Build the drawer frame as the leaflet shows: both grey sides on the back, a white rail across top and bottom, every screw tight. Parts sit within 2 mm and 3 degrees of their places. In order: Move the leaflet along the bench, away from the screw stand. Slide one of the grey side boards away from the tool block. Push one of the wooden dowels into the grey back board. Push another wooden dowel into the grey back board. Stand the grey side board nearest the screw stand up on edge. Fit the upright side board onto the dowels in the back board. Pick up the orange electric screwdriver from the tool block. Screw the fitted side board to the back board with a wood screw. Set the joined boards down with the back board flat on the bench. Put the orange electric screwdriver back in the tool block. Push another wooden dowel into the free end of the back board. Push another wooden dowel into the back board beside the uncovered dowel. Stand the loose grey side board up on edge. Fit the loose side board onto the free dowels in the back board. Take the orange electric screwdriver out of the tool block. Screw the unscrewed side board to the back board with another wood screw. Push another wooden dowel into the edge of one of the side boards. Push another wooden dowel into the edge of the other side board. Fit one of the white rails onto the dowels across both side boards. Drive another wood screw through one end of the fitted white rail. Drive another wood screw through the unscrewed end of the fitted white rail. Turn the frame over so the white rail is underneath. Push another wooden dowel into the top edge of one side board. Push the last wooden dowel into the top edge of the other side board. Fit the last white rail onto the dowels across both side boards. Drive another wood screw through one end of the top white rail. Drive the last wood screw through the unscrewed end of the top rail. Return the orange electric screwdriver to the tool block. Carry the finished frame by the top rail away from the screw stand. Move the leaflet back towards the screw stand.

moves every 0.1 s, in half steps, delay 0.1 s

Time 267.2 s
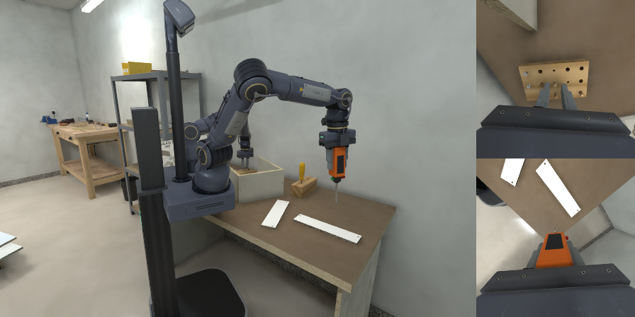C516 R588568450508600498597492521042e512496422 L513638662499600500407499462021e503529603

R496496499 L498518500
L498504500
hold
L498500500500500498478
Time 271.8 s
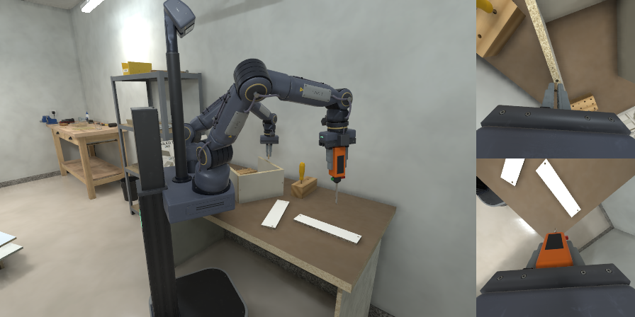C516 R588568450508600498597492521042e511496422 L549602613499600500400499501006e503506562

L492522500
L496520501
L498520502
L496520501
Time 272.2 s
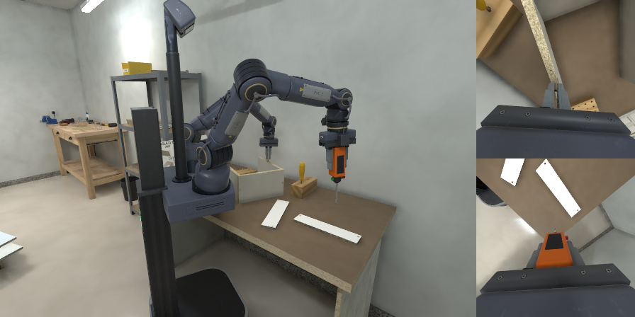C516 R588568450508600498597492521042e511496422 L548607613499600500400499500006e504507563

L496522499
L496526499
L496524499500500500500
hold
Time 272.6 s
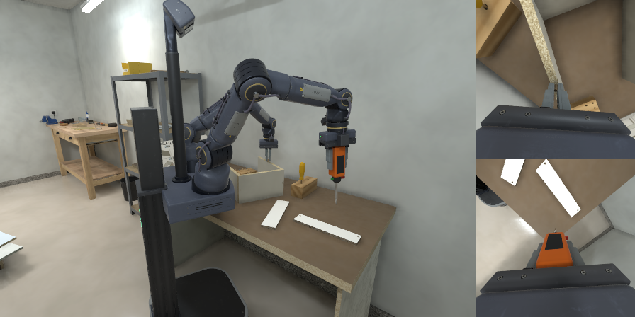C516 R588568450508600498597492521042e512496422 L548609613500600500400500500006e505509563

hold
L496508499
L496500499498500502510e503504495
L496498499
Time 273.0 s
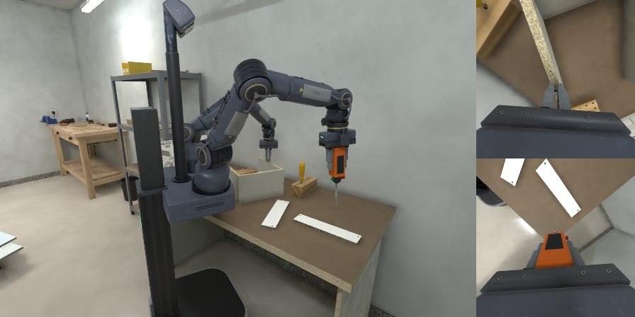C516 R588569450508600498597492521042e512496422 L548609613500600500400500500006e505509563

L496498499500500500500
hold
L498494502
L498480502
